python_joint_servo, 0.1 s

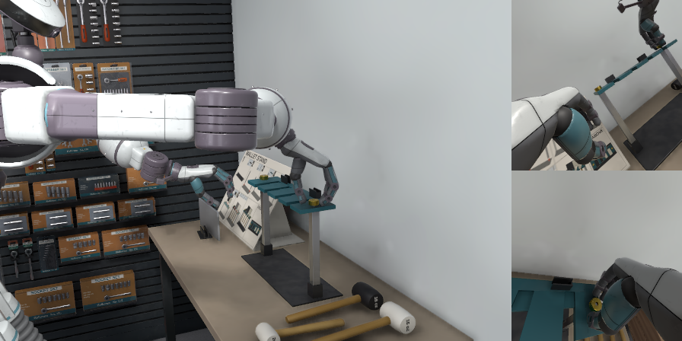R joints 107 42 -96 104 51 -87 95, 767 -178 294, -1 -2 -100, 86 -51 0, 34, tips 21 31 153, 29 86 155, 6 85 154. L joints 86 73 -102 125 -25 -41 104, 645 257 203, 54 -15 -83, -80 21 -56, 34, tips 21 -31 153, 29 -85 154, 6 -85 154. Torso joints 512. Base. Camera 114 -1455 693, 35 91 -22, 93 -37 -4
right.servo_j([1.868, 0.734, -1.676, 1.817, 0.883, -1.525, 1.663])
right.gripper.move(0.034)
right.move_thumb(0.021, 0.031, 0.153)
right.move_index(0.029, 0.086, 0.155)
right.move_middle(0.006, 0.085, 0.154)
left.servo_j([1.497, 1.278, -1.788, 2.189, -0.432, -0.709, 1.821])
left.gripper.move(0.034)
left.move_thumb(0.021, -0.031, 0.153)
left.move_index(0.029, -0.085, 0.154)
left.move_middle(0.006, -0.085, 0.154)
torso.move(0.512)
base.move(0.000, 0.000, 0.000)

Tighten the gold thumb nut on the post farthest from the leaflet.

right.servo_j([1.863, 0.843, -1.678, 1.851, 0.923, -1.189, 1.223])
right.move_thumb(0.022, 0.031, 0.153)
left.servo_j([1.493, 1.276, -1.789, 2.185, -0.435, -0.709, 1.825])
left.move_thumb(0.022, -0.031, 0.153)
torso.move(0.513)
